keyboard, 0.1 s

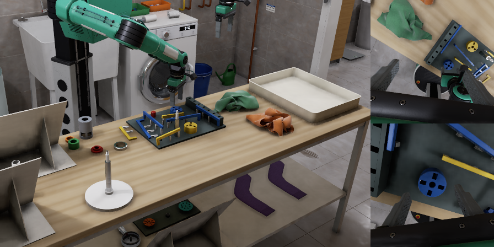R -3 931 1930, 1 100 -1, -41 -1 -91, 75. L 198 601 1963, 0 100 0, -50 0 -87, 110. Base. Camera 1017, 2 48 88, 100 -4 0

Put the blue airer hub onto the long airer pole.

R> a1 f12
